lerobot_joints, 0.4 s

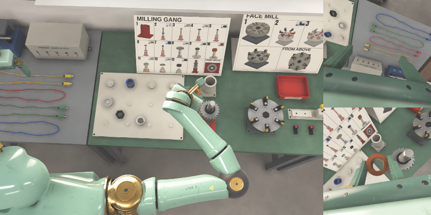R joints 81 91 -65 129 93 -106 -71, 424 -481 293, 49 -38 -79, -63 -78 -1, 47. L joints 136 28 -109 85 163 -116 91, 482 156 415, 0 0 -100, 0 100 0, 110. Torso joints 357. Base. Camera 11 -350 1301, 34 0 -94, -5 -100 -1
{"right_j1.pos": 80.8, "right_j2.pos": 91.2, "right_j3.pos": -64.6, "right_j4.pos": 128.7, "right_j5.pos": 93.4, "right_j6.pos": -106.2, "right_j7.pos": -70.9, "right_grip.pos": 43, "left_j1.pos": 135.5, "left_j2.pos": 28.5, "left_j3.pos": -109.3, "left_j4.pos": 84.9, "left_j5.pos": 162.7, "left_j6.pos": -116.3, "left_j7.pos": 90.8, "left_grip.pos": 100, "t1.pos": 356.6, "forward.pos": 0.0, "left.pos": 0.0, "turn_left.pos": 0.0}

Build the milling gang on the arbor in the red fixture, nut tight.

{"right_j1.pos": 84.3, "right_j2.pos": 101.2, "right_j3.pos": -67.7, "right_j4.pos": 126.0, "right_j5.pos": 93.5, "right_j6.pos": -101.0, "right_j7.pos": -78.7, "right_grip.pos": 34, "left_j1.pos": 135.3, "left_j2.pos": 28.5, "left_j3.pos": -109.3, "left_j4.pos": 84.9, "left_j5.pos": 162.5, "left_j6.pos": -116.2, "left_j7.pos": 90.7, "left_grip.pos": 100, "t1.pos": 357.5, "forward.pos": 0.0, "left.pos": 0.0, "turn_left.pos": 0.0}
